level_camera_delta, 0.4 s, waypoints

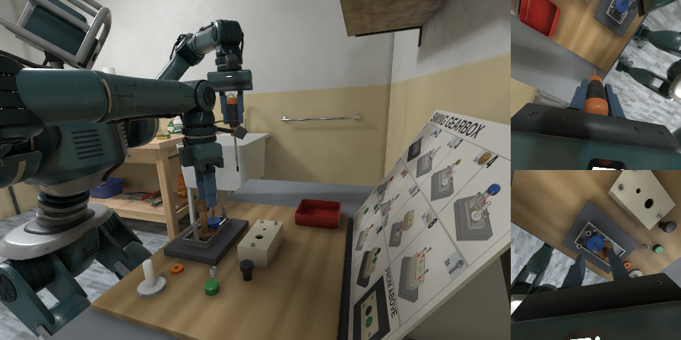R -116 199 525, 0 100 0, 50 0 -87, 42. L -62 50 707, 0 100 -2, -100 0 7, 29. Base. Camera 1159, -2 26 96, 100 6 0

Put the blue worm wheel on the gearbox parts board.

R499551500500500500500 L500500500500500500472 B500500500
